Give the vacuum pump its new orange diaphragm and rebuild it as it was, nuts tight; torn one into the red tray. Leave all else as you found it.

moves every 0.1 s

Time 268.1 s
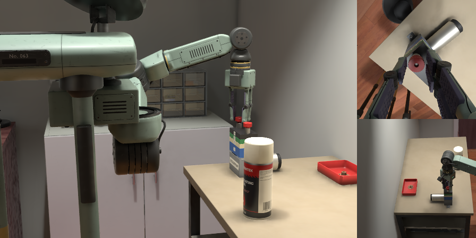C512 R547579643500600500591500459032e462548637

R500500500500443500500e500500500
R500500500500444500500e501501501
R500500499500445500500e501501501
R500500499500444500500e501500500
R500500500500444500500e501500500
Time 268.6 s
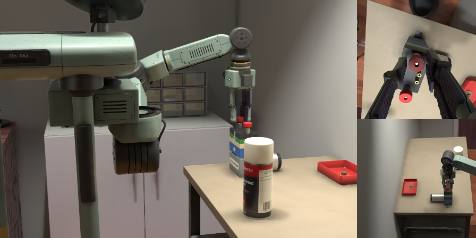C512 R547579643500600500583499556032e462548637

R500500500499443500500e501500500
R500500500499447500500e501500500
R500500500500466500500
hold
R500500500500498500500
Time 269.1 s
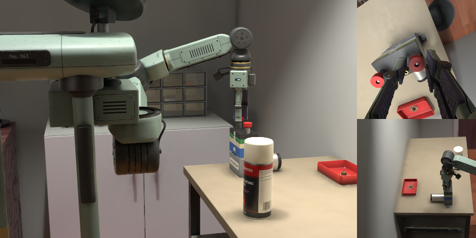C512 R547579643500600500526500597032e462548637

hold
R500500500500502500468
R500500500500508500500
R500500500500517500500
R500500500500533500500e501501501
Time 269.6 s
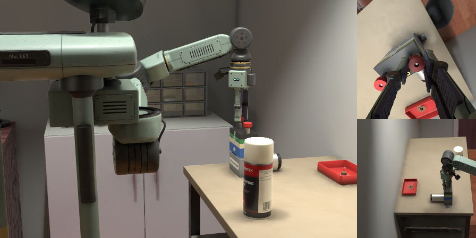C512 R547579643500600500542500591025e462549637

R500500500500548500500
R500500500500555500500e503508504
R500500500500555500500e501503501
R500500500500557500500e500500500
R500500500500556500500e499498499
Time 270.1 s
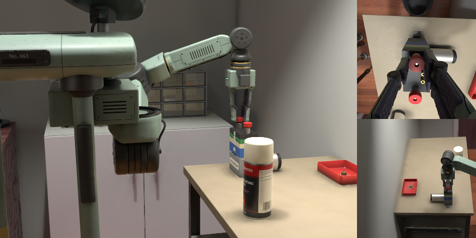C512 R547579643500600500599500515024e463551638

R500500500500556500500e500500500
R500500500500556500500e500500500
R500500500500557500500e500502501
R500500500500556500500e499498499
R500500500500556500500
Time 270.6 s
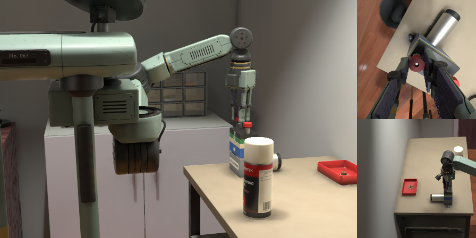C512 R547579643500600500565500424024e463550638

R500500500500555500500e500500500
R500500500500557500500e501502501
R500500500500556500500e499497499
R500500500500556500500e500500500
R500500500500555500500e499498499
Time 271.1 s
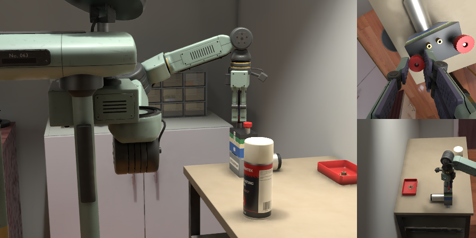C512 R547579643500600500478500402024e463551638

R500500500500555500500e500501500
R500500500500556500500e499497499
R500500500500556500500e500500500
R500500500500557500500e499498499
R500500500500556500500e500503501
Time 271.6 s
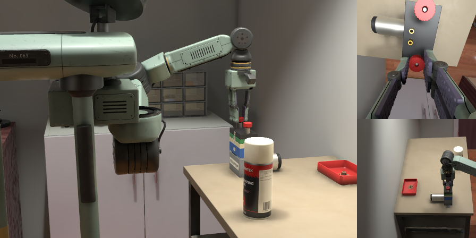C512 R547579643500600500406500467024e463550638

R500500500500556499500e500502501
R500500500500556499500e500502501
R500500500500556500500e499499499
R500500500500556500500e499501500
R500500500500556500500
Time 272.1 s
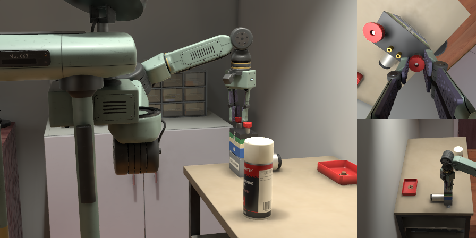C512 R547579643500600500429500570024e463551638

R500500500500556500500e501506503
R500500500500552500500e499500500
R500500500500533500500
hold
R500500500500502500500
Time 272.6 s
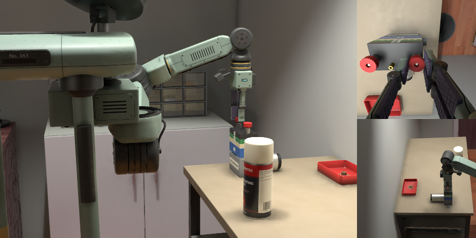C512 R547580643500600500481500598024e464552639

hold
R500500500499499500510
R500500500499492500508
R500500500500483500500
R500500500500467500500
R500500500500453500500
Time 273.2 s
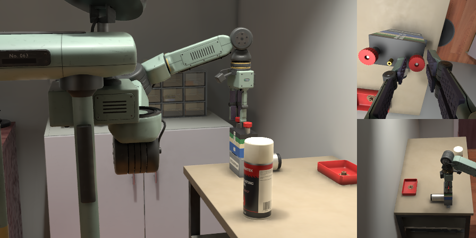C512 R547580643500600500456500590034e463551638

R500500501500446500500e497492496
R500500500500443500500e499498499
R500500500500443500500e500502501
R500500500500444500500e500501501
R500500500500444500500e500501500
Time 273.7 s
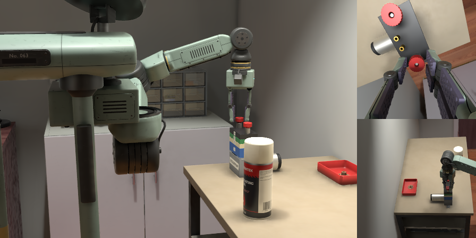C512 R547579643500600500401500512032e462549637

R500500500500444500500e500501500
R500500500500443500500e500501500
R500500501500444500500e500500500
R500500501500443500500e499498499
R500500500500444500500e499498499
